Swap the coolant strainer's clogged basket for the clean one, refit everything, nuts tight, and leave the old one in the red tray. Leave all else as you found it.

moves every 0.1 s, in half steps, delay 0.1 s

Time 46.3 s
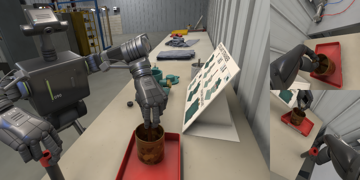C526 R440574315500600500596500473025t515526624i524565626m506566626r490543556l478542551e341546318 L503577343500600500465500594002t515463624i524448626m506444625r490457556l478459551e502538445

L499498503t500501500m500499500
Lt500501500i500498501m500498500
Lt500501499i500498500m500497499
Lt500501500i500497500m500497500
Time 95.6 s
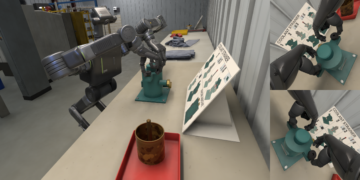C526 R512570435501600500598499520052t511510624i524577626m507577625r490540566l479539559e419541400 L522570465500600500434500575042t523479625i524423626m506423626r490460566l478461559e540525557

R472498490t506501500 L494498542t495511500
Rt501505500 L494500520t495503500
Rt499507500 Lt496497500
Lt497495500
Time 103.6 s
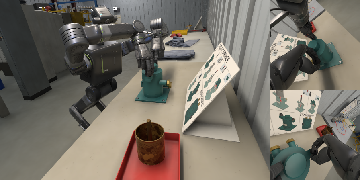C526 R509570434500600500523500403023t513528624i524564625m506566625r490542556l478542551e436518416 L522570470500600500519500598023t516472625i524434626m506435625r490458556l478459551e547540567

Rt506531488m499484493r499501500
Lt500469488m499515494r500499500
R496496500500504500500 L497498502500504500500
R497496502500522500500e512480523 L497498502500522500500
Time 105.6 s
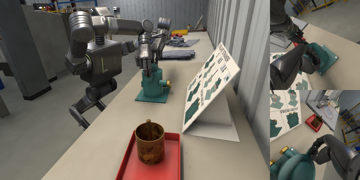C526 R509570434500600500485500401022t513528624i524564625m506566625r490543556l478542551e441510427 L522570470500600500557500582023t516472625i524434626m505435626r490457556l478459551e548546561

L497496502500532500500
Lt497470488
L497498502500504500500
hold
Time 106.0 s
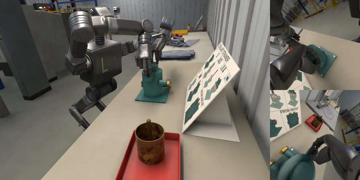C526 R509570434500600500485500401022t514528624i525564625m506566625r490543556l478542551e441510427 L522570470499600500570501572023t516472625i524434626m505435626r490457556l478459551e548548558

hold
L497496502499522498500
L497496502499540498500
L497498502500534500500
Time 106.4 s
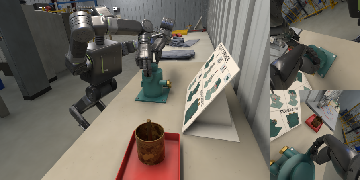C526 R509570434500600500485500401022t514528624i525564625m506566625r490543556l478542551e441510427 L522570470500600499576501565023t516472624i524434626m505435626r490457556l478459551e548549555

hold
Lt495470488
hold
Rt510531487i496482493
L495496503502514499500t494470488
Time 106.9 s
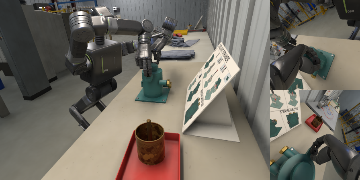C526 R509570434500600500485500401022t514528624i525564625m506566625r490543556l478542551e441510427 L522570470499600499582501557022t517472625i524434626m505435626r490457556l478459551e548550553

L495496503502534499500e493496467
L497498502500538500500
L497496502500524500500
Lt493470488
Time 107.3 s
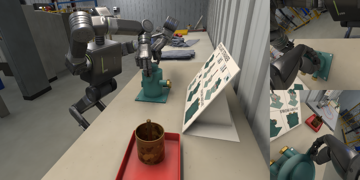C526 R509570434500600500485500401022t514527624i525564625m506566625r490543556l478542551e441510427 L522570470499600500591501541022t517472625i524434626m504436625r490457556l478459551e547550548

R497496502
Lt492469488
R497496502500506500500t511532487i495482493
R497496502500524500500e516496518
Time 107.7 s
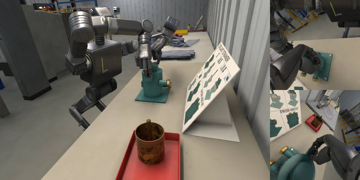C526 R509570434500600500484500401023t514527624i525564625m506566625r490543556l478542551e442510427 L522570470500600500591500541023t517472625i524434626m504436625r490457556l478459551e547550548

R495496503501542502500e526486536 Lt491469487m502514494
R493496504501534502500t507531488
R492496505500516500500
Rt504529488i497483494m500483493
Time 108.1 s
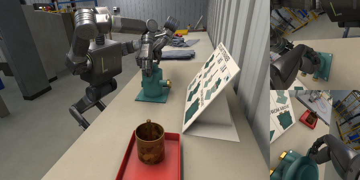C526 R510570433500600500465500406021t519529624i523563625m505567625r490543556l478542551e445508432 L522570470499600500591501541023t517473625i524434626m506435626r490457556l478459551e547549548

hold
R492496505501502502500
Rt504529488i497484494 Lt490469487m500514494
hold
Rt502515496i499492498m500491497 Lt493484495i499509497m500507497
Rt501500500i500499500m500499500 Lt501500500i500501500m500501500
Rt500499500i500501500m500501500 Lt500501500i500499500m500499500
Rt500499500i499501500m500501500 Lt500501500i500499500m500499500
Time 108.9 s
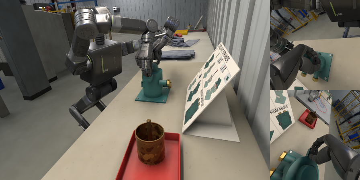C526 R509570433500600500464500407025t519526624i525566626m506568626r490543556l478542551e445508432 L522570470500600500592500540027t518475625i524433626m506433626r490457556l478459551e547549548

Rt499499499i499501499m500502499 Lt499501500i500498500m500499500
Rt499498499i499501499m500502499 Lt500502500i500497500m500498500
R498500501t498492500i499507499m500508500r500500503l500499503 Lt499507499i500493499m501492499r500501502l500500502
Rt498487500i499514499m500512500r500499504 Lt498511499i500489499m500487499r500502506l500501503
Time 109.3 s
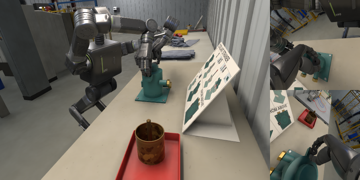C526 R509570434500600500464500407032t518523624i524570625m506572625r490543557l478541551e445508432 L521570471500600500592500540033t517478625i524429626m506430626r490457556l478459551e547549548

Rt498489501i500514500r500498507l501498506 L498498501t498510500i500489500r500501505l501502506
Rt498494500i500507500m500505500l501499503 Lt499506500l501501503
Rr500501503l500500503 Lm500498500r500500502
Rt498498500r500500502l500500502 Lr500500502l500500502
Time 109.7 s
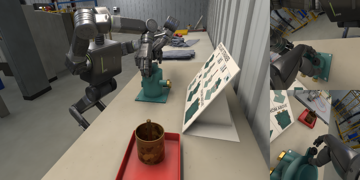C526 R509570434500600500464500407053t516514624i523582625m506582625r490541563l478540557e445508432 L521570470500600500592500540054t515487624i524419626m506419625r490459562l479460556e547549548

Rr500500502 Lr500500502
Rt498497500 Lr500500502
Rl501500501 Lr500500502l500500502
Rt498497500r500499501
R498496501 Lr500501501
Rt498496500l500499501 Lr500501501l501500501
L498496501
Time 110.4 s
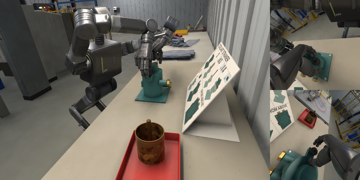C526 R509570434500600500464500407054t514513624i523582625m506582625r490540566l479539559e445508432 L522570470500600500592500540054t515488624i524419626m506419625r490460566l479461560e547549548

hold
R498486504 L497484502
R498464504 L497464502
R493442497500496500500t500499500e483480511 L497444509500496500500
R482426488500488500500t501502500 L493434519500490500500
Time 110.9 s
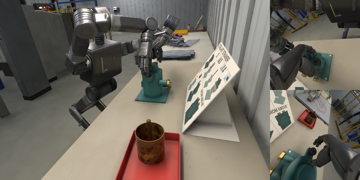C526 R509565434500600500464500407057t514510624i523582625m506582625r490540566l478539560e443506433 L522565471499600500592501540054t515488624i524419626m506419625r490460566l479461560e546546547

R469430477500478500500 L489438535500480500500
R456450469500470500500 L485452550499470498500
R449466462500464500500 L484464560500462500500e508482583
R448472460500460500500 L484470563500460500500e504480588
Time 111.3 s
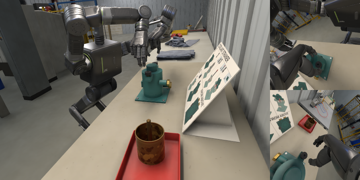C526 R502554429500600500481500402055t515512624i523582625m506582625r490540566l478539560e430503428 L520554479500600499584500554054t515488624i524419626m506419625r490460566l479461560e547541559

R448472460500460500500 L482470564500460500500
R448472460500460500500 L483470566500460500500
R447472458500460500500e414518463 L485470565500460500500
R448474460499462498500e416522466 L484470563501460502500
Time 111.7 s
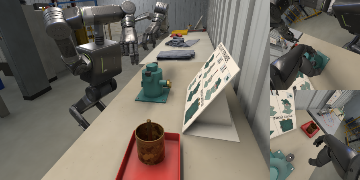C526 R492548420500600500509500400055t515512624i523582625m506582625r490540566l478539560e412506419 L516549492500600499565500576054t515488624i524419626m506419625r490460566l479461560e546538576

R454476465499466498500 L484474556501466502500
R465482475500474500500 L488480544500474500500
R479488482500484500500 L494488528502484499500
R490494492
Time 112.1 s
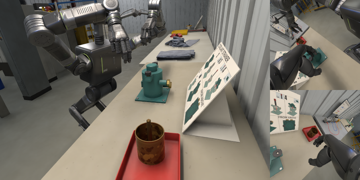C526 R484544413500600500531500405055t515512624i523582625m506582625r490540566l478539560e401511414 L514544502500600499546501589054t515488624i524419626m506419625r490460566l479461560e543536586

hold
hold
hold
hold
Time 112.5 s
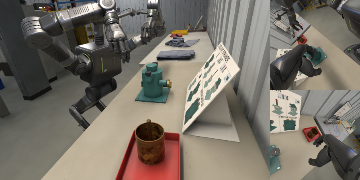C526 R483544413500600500532500405055t515512624i523582625m506582625r490540566l478539560e400511414 L514544503500600500545500589054t515488624i524419626m506419625r490460566l479461560e543536586

hold
hold
R498500501 L497498499
hold
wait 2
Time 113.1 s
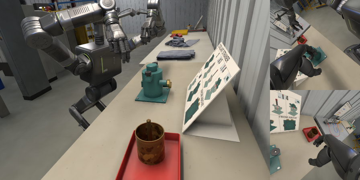C526 R483544413500600500532500405055t515512624i523582625m506582625r490540566l478539560e400511414 L514544502500600500545500589054t515488624i524419626m506419625r490460566l479461560e543536586

hold
hold
hold
hold
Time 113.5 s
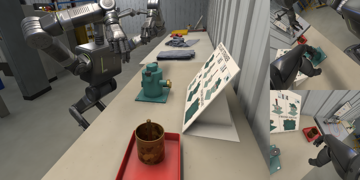C526 R483544413500600500532500405055t515512624i523582625m506582625r490540566l478539560e400511414 L514544502500600500545500589054t515488624i524419626m506419625r490460566l479461560e543536586

hold
hold
hold
hold
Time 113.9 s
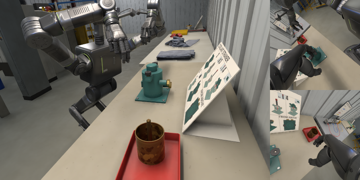C526 R483544413500600500532500405055t515512624i523582625m506582625r490540566l478539560e400511414 L514544502500600500545500589054t515488624i524419626m506419625r490460566l479461560e543536586

done
